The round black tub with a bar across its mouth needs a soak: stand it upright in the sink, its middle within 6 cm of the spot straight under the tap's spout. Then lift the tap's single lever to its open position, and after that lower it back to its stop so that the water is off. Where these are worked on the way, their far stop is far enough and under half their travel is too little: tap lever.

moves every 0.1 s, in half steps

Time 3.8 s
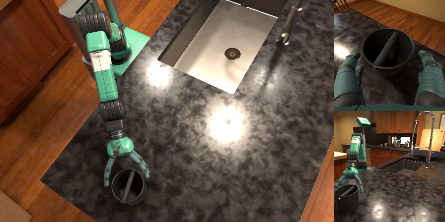C564 R444753307515557419402500481126t518426647i518574647m482574647r482426647e422687427

R509528455497500500500
R506520468
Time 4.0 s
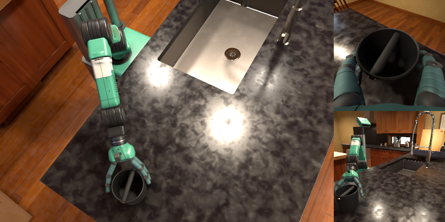C564 R445756303515556419402500481126t518426647i518574647m482574647r482426647e423690423

R504510482
hold
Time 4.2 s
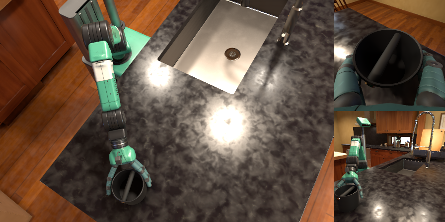C564 R445757301515556419402500481126t518426647i518574647m482574647r482426647e423692421

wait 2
Rt500505500i500495500m500495500r500505500
hold
Rt500505500
Rt500503500i500496500m500496500r500504500
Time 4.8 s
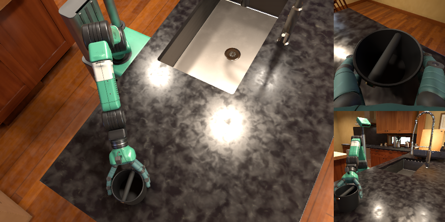C564 R446757301515556419402500481119t518432647i518567647m482567647r482433647e423692421

Rt500503500i500496500m500496500r500504500
Rt500503500i500496500m500496500r500504500
Rt500503500i500496500m500496500r500504500
Rt500503500i500496500m500496500r500504500
Rt500503500i500496500m500496500r500504500
